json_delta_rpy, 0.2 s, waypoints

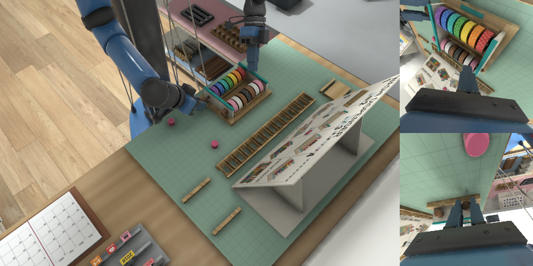R 361 -110 53, 0 65 -76, -100 0 1, 21. L 407 84 109, 47 -49 -74, 0 83 -55, 0. Base. Camera 856 -507 832, -44 34 -83, 67 74 -5

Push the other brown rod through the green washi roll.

{"right": {"position": {"x": -0.2, "y": 3.9, "z": -0.3}, "grip": 0.00}, "left": {"position": {"x": 0.2, "y": 12.7, "z": -12.5}, "rotation": {"roll": 0.3, "pitch": 0.1, "yaw": 0.2}}, "base": {"forward": 0.1, "left": 0.0, "turn_left": 0.0}}
